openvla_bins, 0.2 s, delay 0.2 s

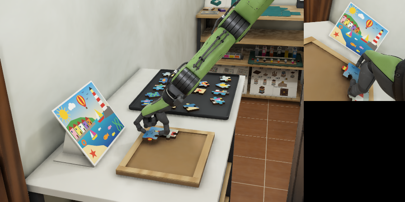R 2 114 1213, 1 93 37, -95 -11 28, 28, tips 15 18 107, 16 76 108, 6 45 63, -10 43 56. Base. Camera 623, -3 -91 -40

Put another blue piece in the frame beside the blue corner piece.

128 130 129 128 128 127 33 128 128 128 128 128 128 128 128 128 128 128 128 128 128 128
